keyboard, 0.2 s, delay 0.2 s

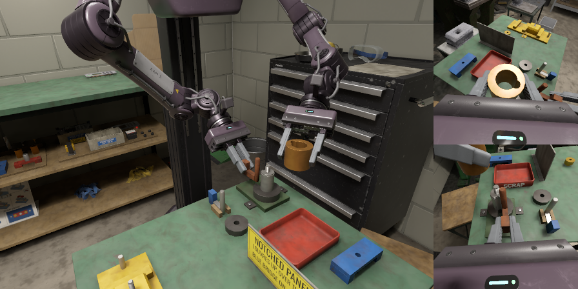R 60 351 575, 44 60 -66, -83 0 -56, 14. L 163 284 499, -43 55 -72, -86 0 51, 57. Base. Camera 1197, -2 44 90, 100 4 0

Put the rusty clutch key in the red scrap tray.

R> a1 r1 s41 q6 x14 L> x10
